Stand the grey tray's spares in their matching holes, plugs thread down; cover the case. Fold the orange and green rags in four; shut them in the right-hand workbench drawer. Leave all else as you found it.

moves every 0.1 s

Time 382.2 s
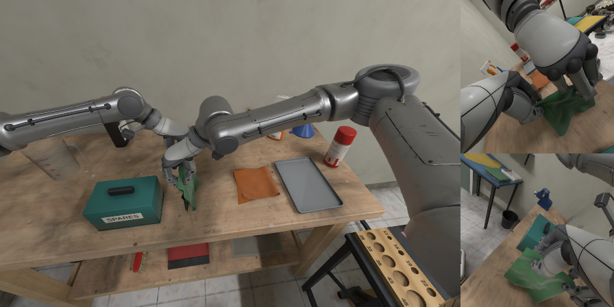C542 R466611342497600500401497486001t518545632i525562635m506561634r489547560e578545344 L462611367503600500401502485001t518456633i525439635m507438635r489453560e376554303 E492542

R514505501t500511496 L514506501t501487495
R513507500t500511496 L513507501t501487495
R512509500t500511496 L513509500t501487495
R512510501t500511496 L512509500t501487495
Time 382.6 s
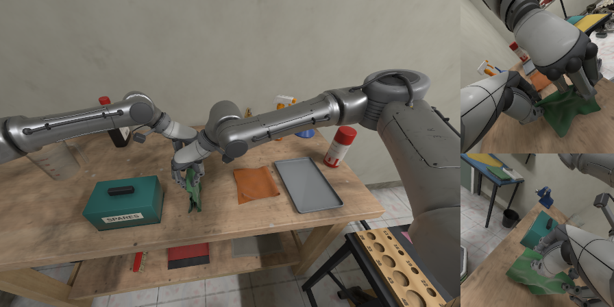C542 R472615343497600499401497486001t518545632i525562635m506561634r489547560e583547343 L468615368503600500401503485001t518456633i525439635m507438635r489453560e379556306 E492542

R511510501t500511496 L511509500t501487495
R511509500t500511496 L511509501t501487495e510505508
R512509500t500511496 L511509501t501487495e510504508
R512510500t500511496 L511509500t501487495
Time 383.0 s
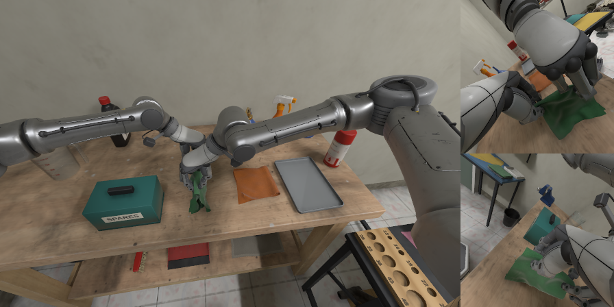C542 R477619344497600500401497486001t518545632i525562635m506561634r489547560e587549342 L473619369503600500401502485001t518456633i525439635m507438635r489453560e382558308 E492542

R511510500t500511496 L511510500t501487495
R510510500t500511496 L511510500t501487495
R510510500t500511496 L511510500t501487495
R510511500t500511496 L510510500t501487495
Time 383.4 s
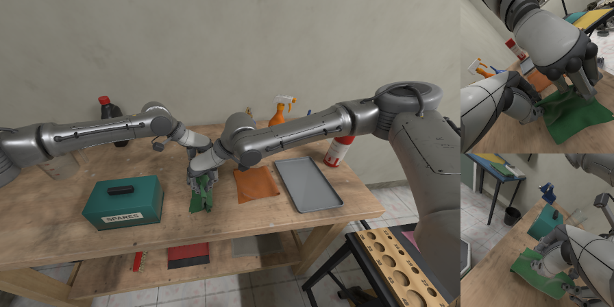C542 R481624345497600500401497486001t518545632i525562635m506561634r489547560e591552341 L477624370502600500401502485001t518456633i525439635m507438635r489453560e386561311 E492542

R509511500t500511496 L509511500t501487495
R509511500t500511496 L509511500t501487495
R509511500t500511496 L509511500t501487495
R509512500t500511496 L509512500t501487495
